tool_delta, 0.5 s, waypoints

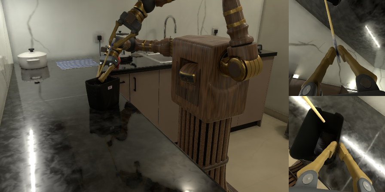R -210 325 1088, -36 71 -61, -82 7 57, 2. L -116 132 926, -60 67 -44, 80 56 -22, 6. Camera 1301, 0 35 93, 100 0 0

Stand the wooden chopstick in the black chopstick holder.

R500500501500500500498 L525491464523474524501
